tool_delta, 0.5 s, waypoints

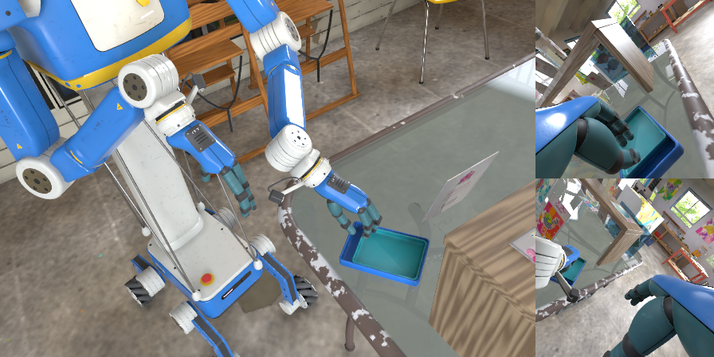R -153 535 527, 0 100 0, 70 0 -71, 96, tips 15 -12 123, 21 106 124, 4 106 125. L 78 722 559, 21 97 -12, -84 25 49, 15, tips 15 -32 125, 21 -62 126, 4 -62 126. Base. Camera 782, -10 70 71, 99 15 0

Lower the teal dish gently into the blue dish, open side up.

R500500500500500500500 L502500424500499500558t500529500i500472500m500471499 B500500500
